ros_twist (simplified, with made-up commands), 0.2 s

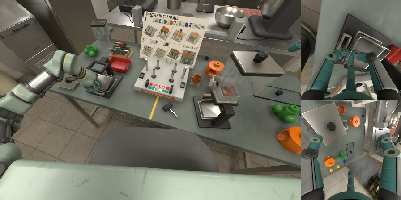R 403 -370 454, 54 -13 -83, 51 -74 44, 142, tips 0 -82 147, 71 41 147, -71 41 147. L 527 343 47, 30 -8 -95, 73 66 18, 0, tips 0 6 145, 8 -5 146, -5 -2 145. Base. Head 3 55. Camera 96 4 561, 57 3 -82, 6 -100 0

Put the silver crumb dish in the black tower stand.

right_twist: {linear: {x: 0.000, y: 0.000, z: 0.000}, angular: {x: 0.00, y: 0.00, z: 0.00}}
right_gripper: {position: 0.142}
right_thumb: {thumb_x: 0.000, thumb_y: 0.000, thumb_z: 0.000}
right_index: {index_x: 0.000, index_y: 0.000, index_z: 0.000}
right_middle: {middle_x: 0.000, middle_y: 0.000, middle_z: 0.000}
left_twist: {linear: {x: 0.023, y: -0.004, z: -0.010}, angular: {x: 0.00, y: 0.00, z: 0.00}}
left_gripper: {position: 0.042}
left_thumb: {thumb_x: 0.000, thumb_y: 0.000, thumb_z: 0.000}
left_index: {index_x: 0.000, index_y: 0.000, index_z: 0.000}
left_middle: {middle_x: 0.000, middle_y: 0.000, middle_z: 0.000}
cmd_vel: {linear: {x: 0.000, y: 0.000}, angular: {z: 0.00}}
head: {pan: 0.00, tilt: 0.00}
